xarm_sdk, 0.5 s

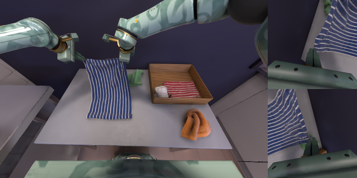R 605 59 1041, 53 18 -83, 85 -6 53, 2. L 607 299 1041, 53 -19 -83, -85 -9 -52, 1. Base. Head 0 52. Camera 153 0 1338, 62 0 -79, 0 -100 0
right.set_servo_cartesian([604.7, 59.3, 1040.9, 147.3, -10.8, 92.6])
right.set_gripper_position(15)
left.set_servo_cartesian([607.0, 299.2, 1041.5, -147.8, -11.8, -91.6])
left.set_gripper_position(11)
base.move(0.0, 0.0, 0.0)
head.move(0.0, 52.0)

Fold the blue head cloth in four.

right.set_servo_cartesian([633.7, 53.0, 1044.6, 144.6, -10.5, 93.1])
right.set_gripper_position(43)
left.set_servo_cartesian([636.3, 296.2, 1044.4, -145.0, -11.7, -91.8])
left.set_gripper_position(0)
base.move(0.0, -0.1, 0.0)
head.move(0.1, 52.0)
